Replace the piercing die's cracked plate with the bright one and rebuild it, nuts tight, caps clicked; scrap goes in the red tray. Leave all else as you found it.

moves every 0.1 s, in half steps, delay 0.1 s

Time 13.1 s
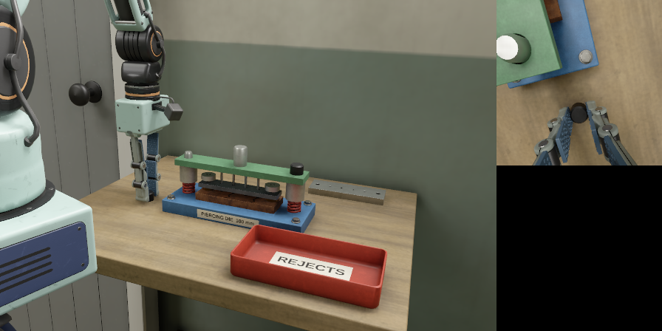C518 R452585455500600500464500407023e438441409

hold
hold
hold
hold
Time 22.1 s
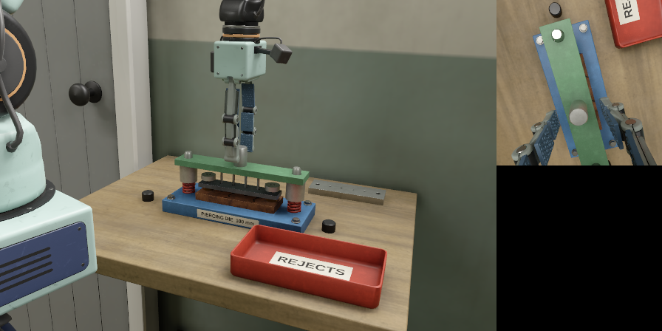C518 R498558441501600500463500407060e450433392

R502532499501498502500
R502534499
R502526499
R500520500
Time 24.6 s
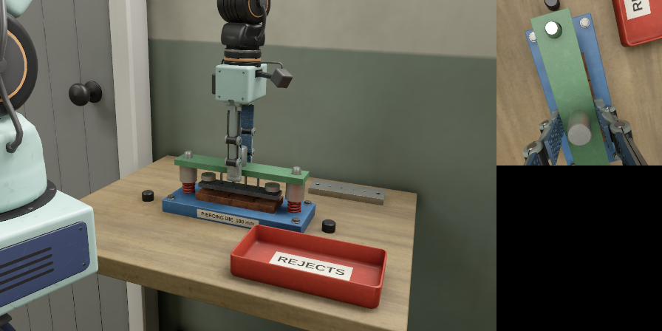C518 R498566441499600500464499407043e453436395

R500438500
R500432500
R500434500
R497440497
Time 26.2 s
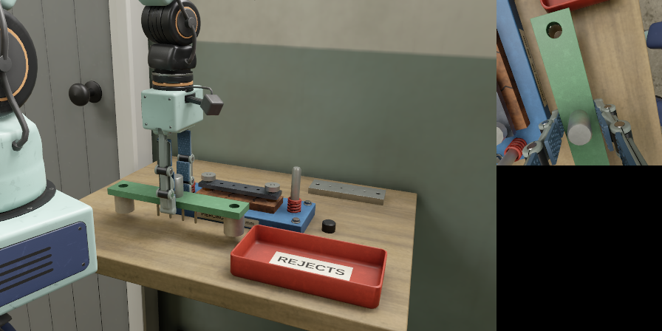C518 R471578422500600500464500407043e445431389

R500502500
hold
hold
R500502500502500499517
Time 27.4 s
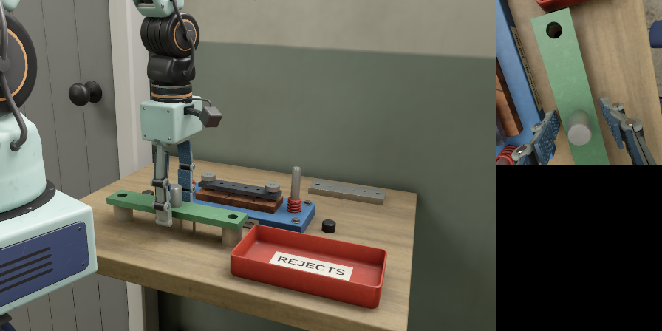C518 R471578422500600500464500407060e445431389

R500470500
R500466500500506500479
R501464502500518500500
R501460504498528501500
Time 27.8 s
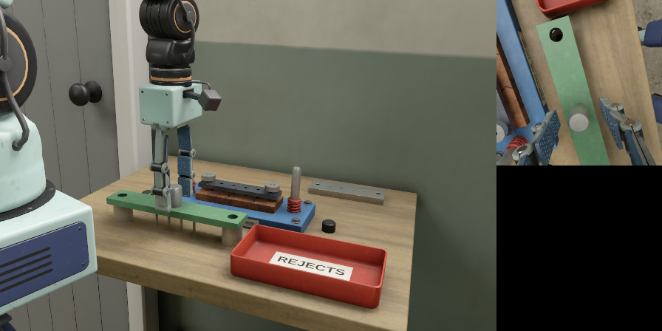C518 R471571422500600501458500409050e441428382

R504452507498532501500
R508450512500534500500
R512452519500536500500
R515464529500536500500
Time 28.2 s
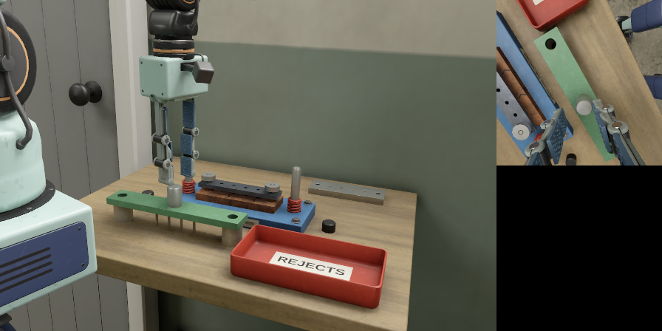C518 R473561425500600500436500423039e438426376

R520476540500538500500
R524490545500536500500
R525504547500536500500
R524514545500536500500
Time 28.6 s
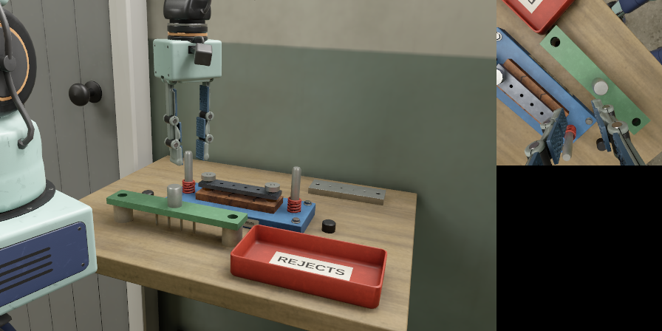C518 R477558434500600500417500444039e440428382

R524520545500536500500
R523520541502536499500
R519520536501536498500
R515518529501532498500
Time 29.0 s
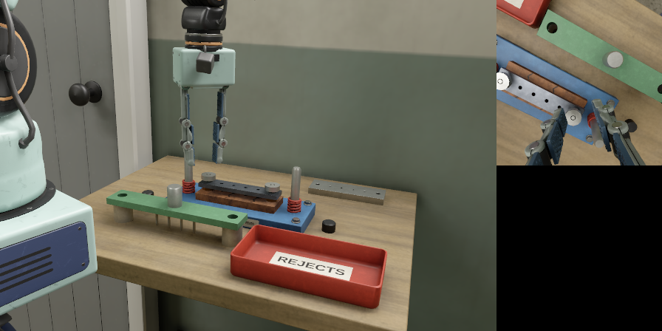C518 R482562443500600499405500469039e442432393

R510518520502530499500
R507512510502522499500
hold
hold
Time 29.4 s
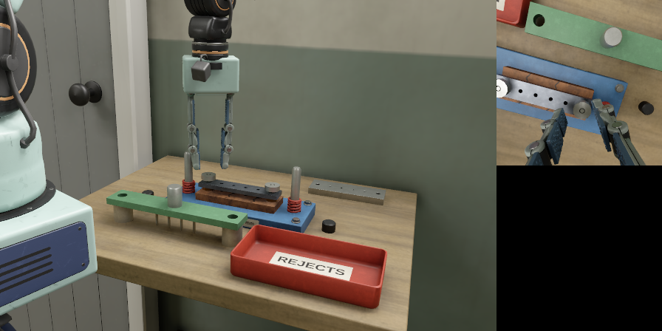C518 R484565446500600500401500485039e443434397

hold
R496514501
R492528502
R494528502
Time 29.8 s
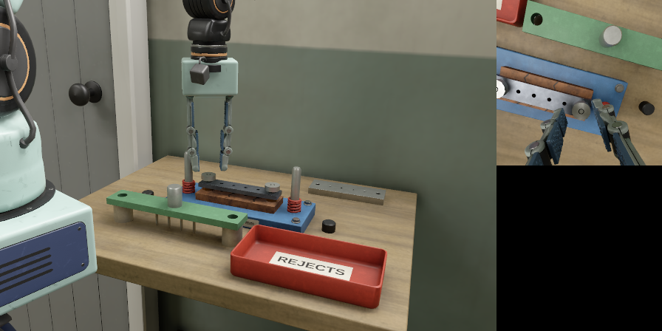C518 R483568446500600500401500484039e443435399

R498520501
R500514500
R500510500
hold
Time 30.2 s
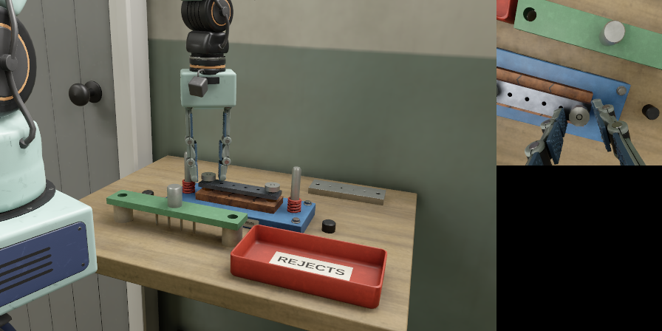C518 R483571446500600500401500484039e444437401

hold
R500498500500500500461
hold
hold
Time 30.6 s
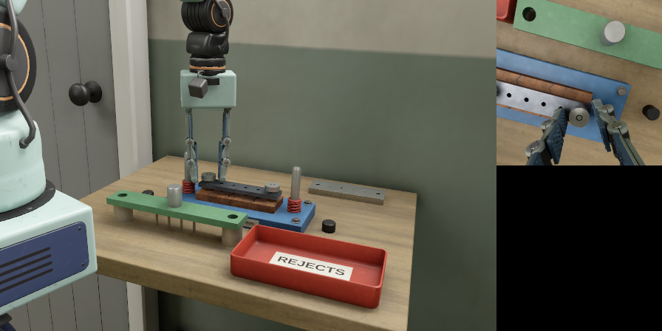C518 R483571446500600500401500484030e444436401

hold
hold
hold
R500500500500492500500
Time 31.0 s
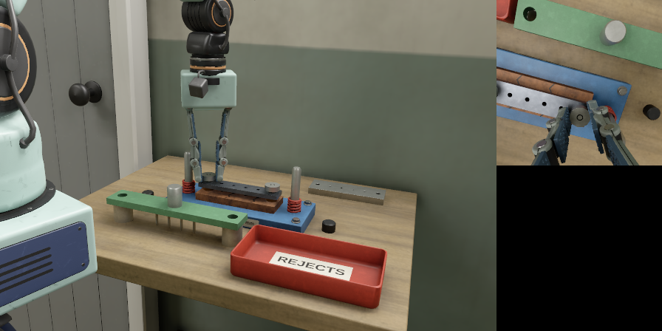C518 R483571446500600500401500485026e444436401

R500500500500454500500
R501500502498412501500
R501500502498394501500
R501500502501390502500
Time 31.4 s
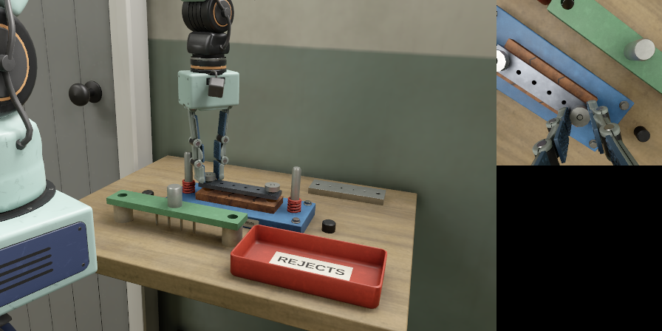C518 R484571447500600500424500435025e447436399

R501502502501390502500
R501502502498390501500
R501502502498390501500
R499502502498392501500
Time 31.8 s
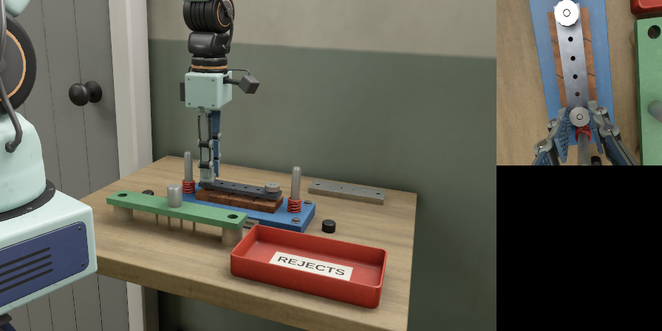C518 R484571447500600500498500400025e453436396

R499502502498392501500
R499502502498400501500
R498502501498438501500
R500502500498484501514
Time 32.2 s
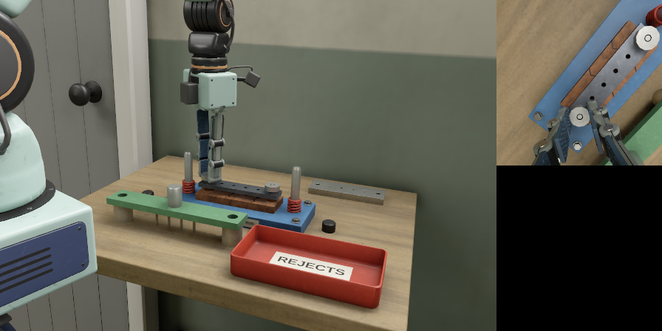C518 R484571448500600500561500421025e457436394

R499502498500542500500
R502500499500588500500
R501498498500608500500
R501500498500608500500
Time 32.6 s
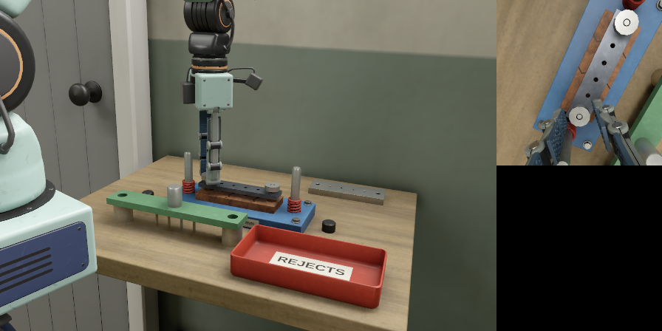C518 R484571447500600500512500401039e454436396

R499500498500610500500e481500508
R499500496500610500500
R499500496500610500500
R498500499500610500500
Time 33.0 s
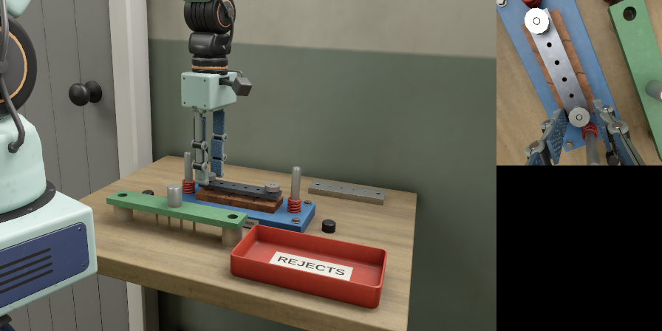C518 R484571447499600500435500424039e449436398

R498500499499610498500
R498500499499600498461
R498500499500562500500
R500500500500514500500
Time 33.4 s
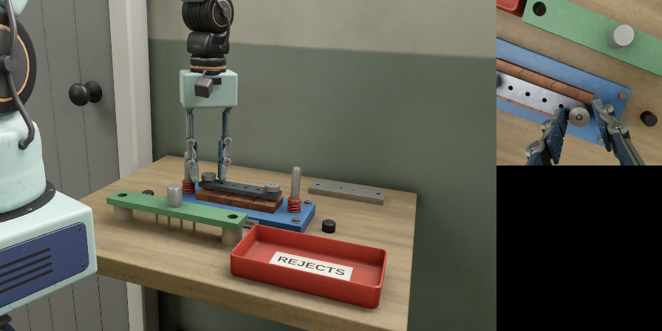C518 R483571446500600500402500483032e444437401

R502500499500458500500
R500500500500412500500
R502500499500394500500
R501500502500390500500
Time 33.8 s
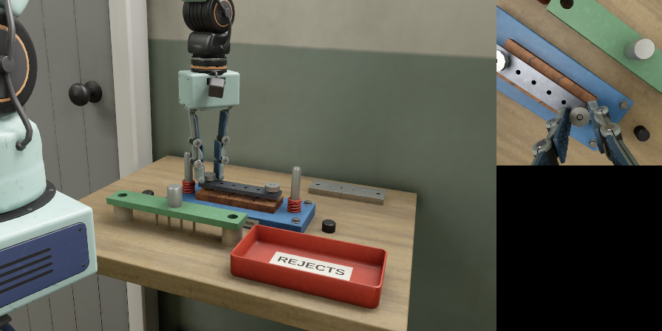C518 R484571447500600500424500436027e448436399

R501500502500388500500
R501500502500390500500
R501500502498390501500
R499500502498392501500
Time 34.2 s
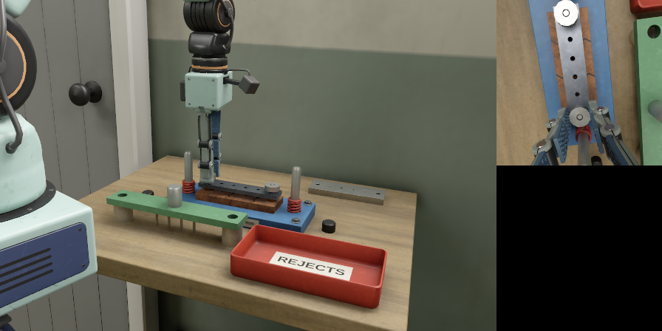C518 R484571447500600500498500400027e453436396

R499500502498392501500
R499500502498398501500
R498500501498436501500
R498500501500486500512
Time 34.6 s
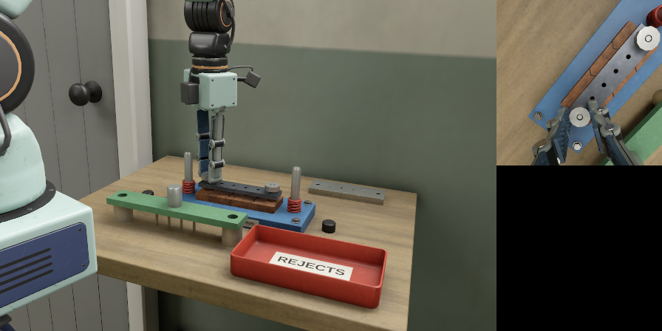C518 R484571448500600500561500421027e457436394

R499500498500542500500
R499500498500588500500
R501500498500608500500
R501500498500608500500e483498512
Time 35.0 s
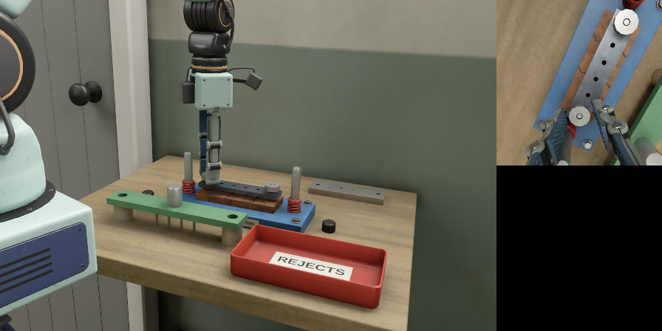C518 R484571447500600500512500401039e453436396

R501500498500608500500
R499500498500610500500
R497500497500608500500
R497500497500610500500
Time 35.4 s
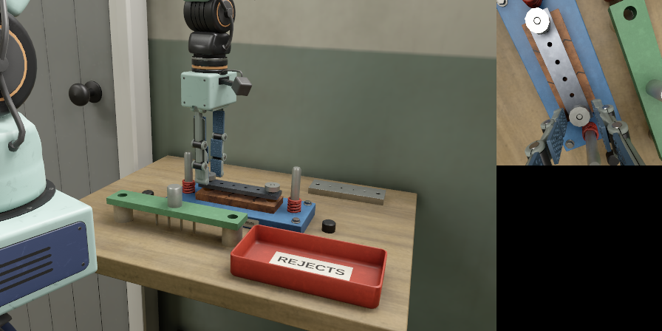C518 R483571447500600500435500424039e449436399

R499500498500610500500
R498500499500602500461
R498500501499564498500
R500500500499514498500
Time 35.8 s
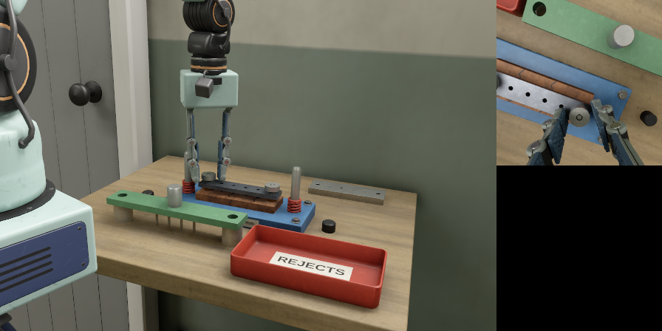C518 R483571446500600500401500483028e444437401

R500500500500456500500
R502500499500412500500
R502500501498394501500
R501500502498390501500
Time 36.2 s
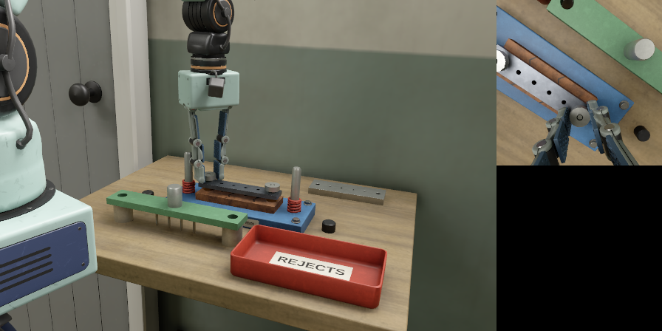C518 R484571446500600500424500435026e447436399

R501500502500392500500
R499500502501390502500
R499500502499390502500
R499500502498390501500
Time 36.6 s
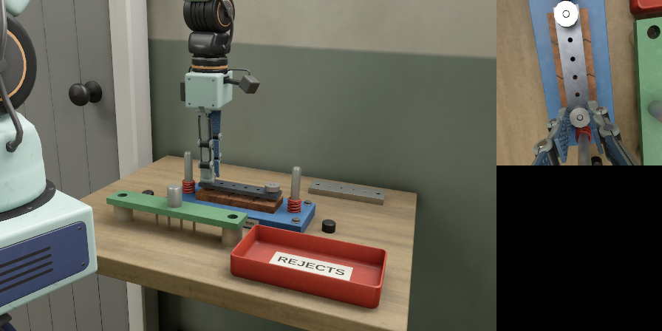C518 R484571447500600500498500400025e453436396

R497500503498392501500
R496500501498400501500
R498500501498438501500e520502490
R498500499498484501514
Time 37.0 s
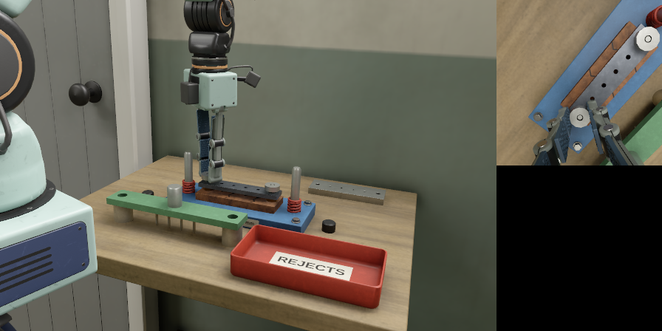C518 R484571448500600501561500421025e457436394

R499500498498544501500
R499500498500588500500
R501500498500606500500
R501500498500610500500
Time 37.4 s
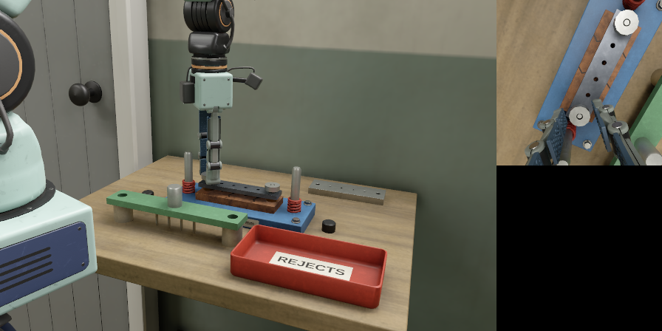C518 R484571447500600500513500401039e454436396

R499500498500610500500
R499500498500610500500
R499500496500608500500
R499500496500608500500
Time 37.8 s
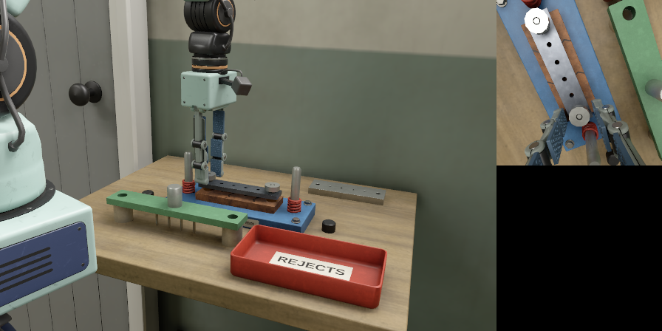C518 R484571447499600500434499425039e449436399

R498500499499608498500
R498500499499602498461
R498500499500562500500
R500500500500522500500
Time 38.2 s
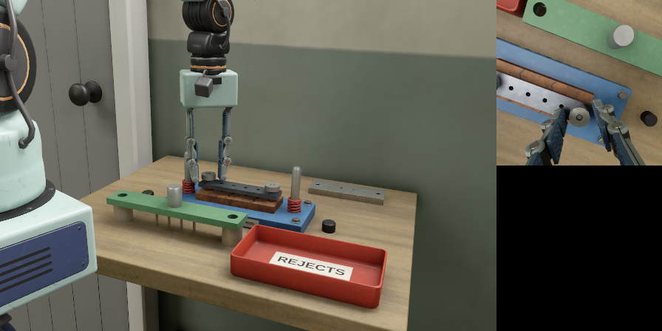C518 R483571446500600500401500483032e444437401

R500500500
hold
hold
hold
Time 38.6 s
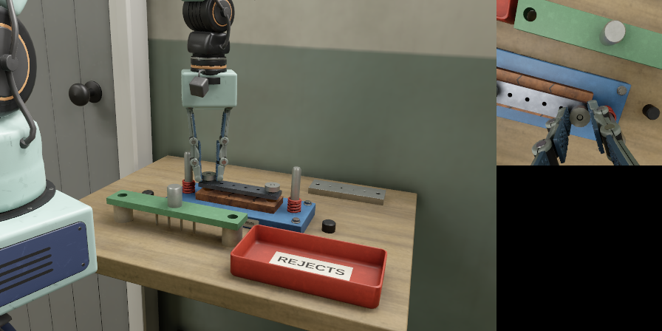C518 R483571446500600500401500485027e444437401

hold
R500500500500454500500
R501500502500408500500
R501500502500390500500
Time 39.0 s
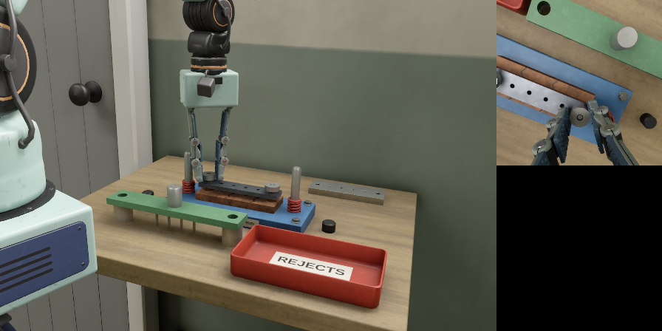C518 R484571446500600500412500452027e446436400

R501500502500390500500
R501500502500390500500
R499500502500390500500
R499500502498390501500
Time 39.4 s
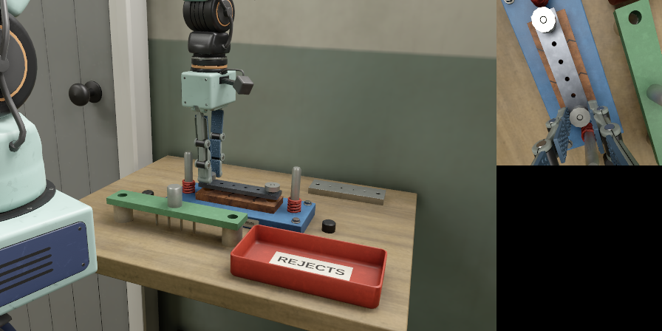C518 R484571447501600500476500403027e451436397

R499500502498390501500
R499500502499390502500
R497500503498398501500e531502486
R498500501498436501500
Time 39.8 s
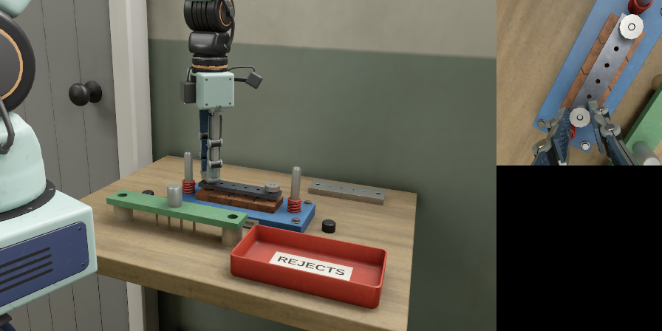C518 R484571448500600500554500416027e457436394

R498500499500484500512
R499500498500542500500
R499500498500588500500
R502500499500608500500
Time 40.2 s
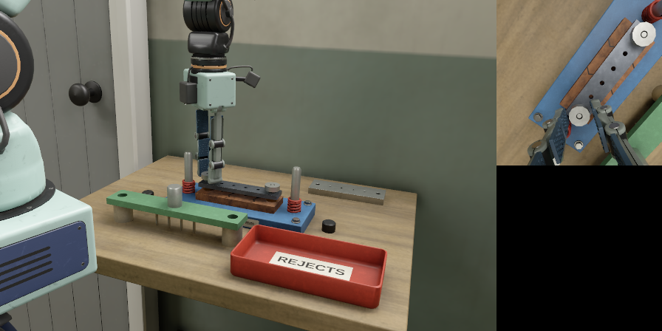C518 R484571447500600500533500405039e456436395

R501500498500610500500
R501500496500608500500
R499500496500608500500
R498500499502610499500
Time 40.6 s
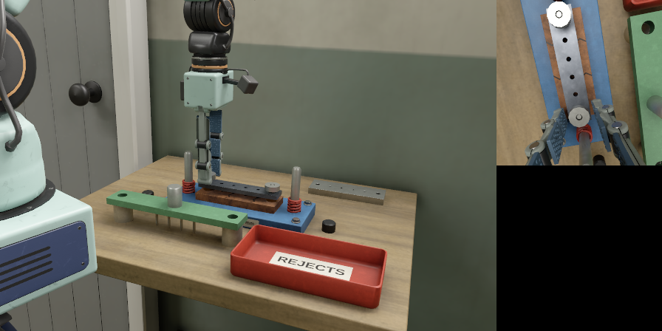C518 R484571447500600500452500412039e450436398

R498500499502608499500
R498500499500608500500
R498500499500602500461
R500500500500562500500
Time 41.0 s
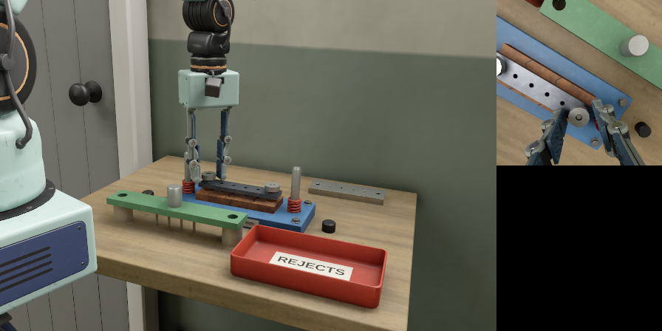C518 R483571447500600500403500475039e445436401

R499500498500514500500
R502500499500456500500
R500500500500412500500
R501500502498392501500
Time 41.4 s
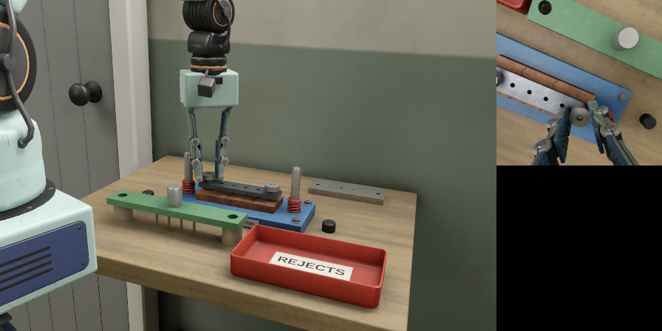C518 R484571446500600500412500452026e446436400

R501500502498390501500
R501500502500390500500
R499500502500390500500
R499500502498390501500
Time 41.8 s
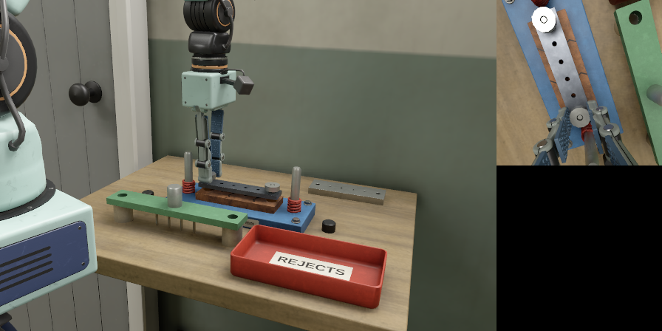C518 R484571447500600500476500403025e451436397

R499500502498390501500
R497500503498390501500
R496500501498398501500
R498500501498438501500
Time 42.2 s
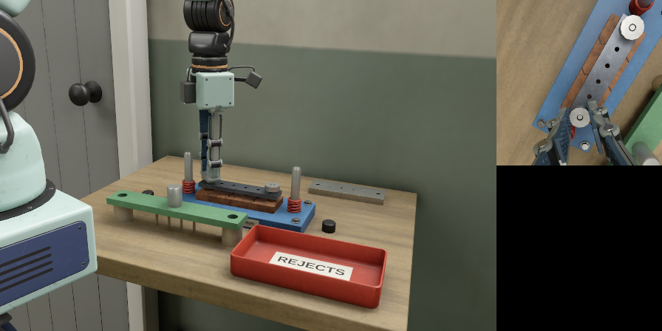C518 R484571448500600501554500416025e456436394

R498500499498484501514
R499500498498542501500
R499500498500588500500
R501500498500608500500
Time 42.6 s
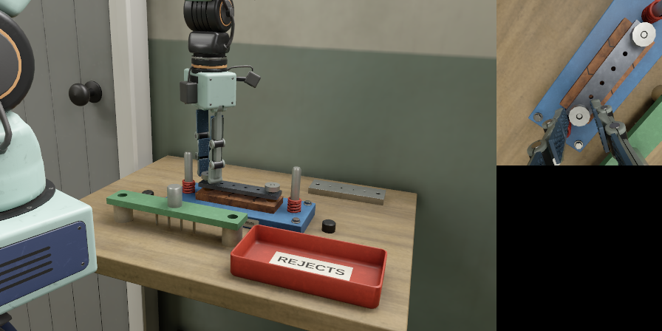C518 R484571447500600500533500406039e455436395

R501500498500610500500e481500508
R501500498500608500500
R499500498500610500500
R498500499502610499500
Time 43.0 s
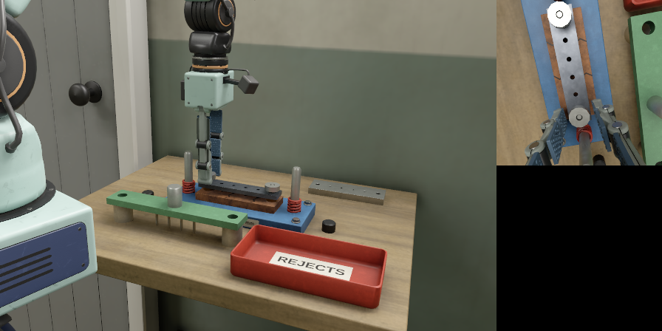C518 R484571447499600500451500413039e450436398

R497500497499608498500
R499500496500608500500
R498500499500600500461
R499500498500564500500
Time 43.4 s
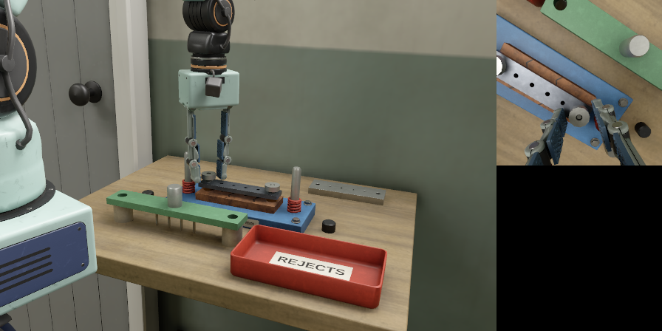C518 R483571446500600500403500475038e445436401

R498498501500516500500
R500500500500456500500
R500500500500410500500
R501500502500392500500
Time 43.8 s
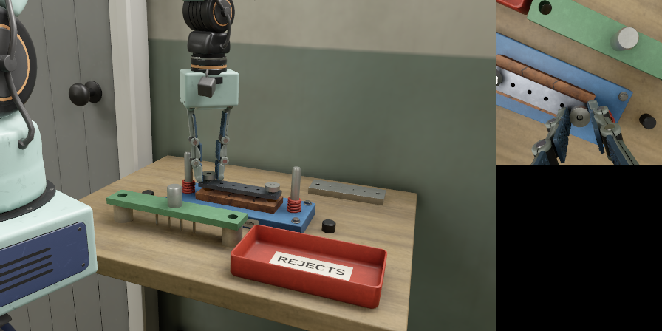C518 R484571446500600500412500452027e446436400

R501500502500390500500
R501500502500390500500
R499500502498390501500
R499500502498390501500
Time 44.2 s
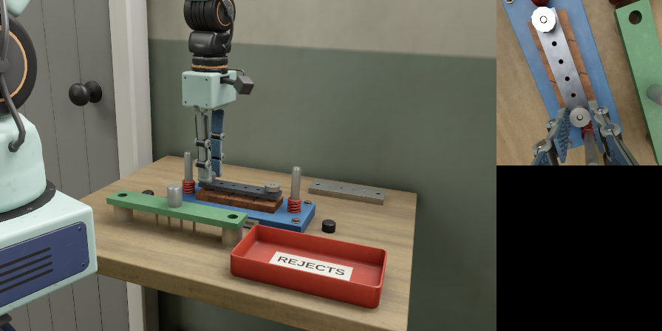C518 R484571447500600500476500403027e451436397

R499500502498390501500
R499500502498390501500
R497500503498396501500
R498500501498436501500
